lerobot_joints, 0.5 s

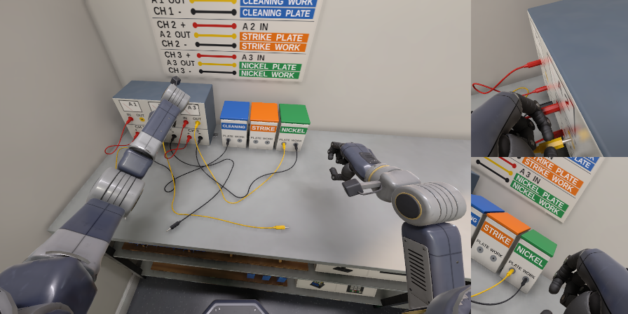R joints 85 33 -65 129 42 -69 10, 472 -273 180, 47 15 -87, 88 0 48, 10, tips 17 29 107, 18 65 108, 6 44 74, -10 40 66, -21 40 59. L joints 9 70 -39 41 -2 -86 108, 740 279 116, 44 -6 -90, -6 -100 4, 0, tips 18 -36 106, 21 -56 109, 6 -44 65, -10 -42 58, -22 -41 53. Torso joints 499. Base. Head 0 46. Camera 113 -1 582, 70 0 -72, 0 -100 0
{"right_j1.pos": 84.8, "right_j2.pos": 32.8, "right_j3.pos": -64.7, "right_j4.pos": 128.6, "right_j5.pos": 41.5, "right_j6.pos": -68.7, "right_j7.pos": 10.2, "right_grip.pos": 11, "right_thumb_x.pos": 17.4, "right_thumb_y.pos": 28.8, "right_thumb_z.pos": 106.7, "right_index_x.pos": 17.9, "right_index_y.pos": 64.9, "right_index_z.pos": 108.3, "right_middle_x.pos": 6.4, "right_middle_y.pos": 43.6, "right_middle_z.pos": 74.0, "right_ring_x.pos": -9.7, "right_ring_y.pos": 39.9, "right_ring_z.pos": 66.0, "right_little_x.pos": -21.5, "right_little_y.pos": 39.6, "right_little_z.pos": 59.3, "left_j1.pos": 9.5, "left_j2.pos": 69.7, "left_j3.pos": -38.9, "left_j4.pos": 40.8, "left_j5.pos": -2.4, "left_j6.pos": -86.2, "left_j7.pos": 108.1, "left_grip.pos": 0, "left_thumb_x.pos": 17.8, "left_thumb_y.pos": -35.5, "left_thumb_z.pos": 106.3, "left_index_x.pos": 20.8, "left_index_y.pos": -56.4, "left_index_z.pos": 108.7, "left_middle_x.pos": 6.4, "left_middle_y.pos": -44.5, "left_middle_z.pos": 65.1, "left_ring_x.pos": -10.0, "left_ring_y.pos": -42.4, "left_ring_z.pos": 58.2, "left_little_x.pos": -21.9, "left_little_y.pos": -41.4, "left_little_z.pos": 52.6, "t1.pos": 499.2, "forward.pos": 0.0, "left.pos": 0.0, "turn_left.pos": 0.0, "pan.pos": -0.1, "tilt.pos": 45.8}

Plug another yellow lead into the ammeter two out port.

{"right_j1.pos": 84.7, "right_j2.pos": 32.9, "right_j3.pos": -64.7, "right_j4.pos": 128.5, "right_j5.pos": 41.5, "right_j6.pos": -68.6, "right_j7.pos": 10.2, "right_grip.pos": 11, "right_thumb_x.pos": 17.4, "right_thumb_y.pos": 28.6, "right_thumb_z.pos": 106.7, "right_index_x.pos": 17.9, "right_index_y.pos": 65.0, "right_index_z.pos": 108.2, "right_middle_x.pos": 6.4, "right_middle_y.pos": 43.7, "right_middle_z.pos": 73.8, "right_ring_x.pos": -9.7, "right_ring_y.pos": 39.9, "right_ring_z.pos": 66.0, "right_little_x.pos": -21.0, "right_little_y.pos": 39.7, "right_little_z.pos": 58.8, "left_j1.pos": 8.2, "left_j2.pos": 71.2, "left_j3.pos": -38.7, "left_j4.pos": 37.4, "left_j5.pos": -2.3, "left_j6.pos": -84.5, "left_j7.pos": 108.3, "left_grip.pos": 0, "left_thumb_x.pos": 21.4, "left_thumb_y.pos": -57.8, "left_thumb_z.pos": 91.2, "left_index_x.pos": 23.5, "left_index_y.pos": -34.9, "left_index_z.pos": 91.4, "left_middle_x.pos": 6.4, "left_middle_y.pos": -45.4, "left_middle_z.pos": 63.4, "left_ring_x.pos": -10.0, "left_ring_y.pos": -43.6, "left_ring_z.pos": 56.1, "left_little_x.pos": -21.8, "left_little_y.pos": -41.5, "left_little_z.pos": 51.4, "t1.pos": 499.2, "forward.pos": 0.0, "left.pos": 0.0, "turn_left.pos": 0.0, "pan.pos": -0.1, "tilt.pos": 45.9}
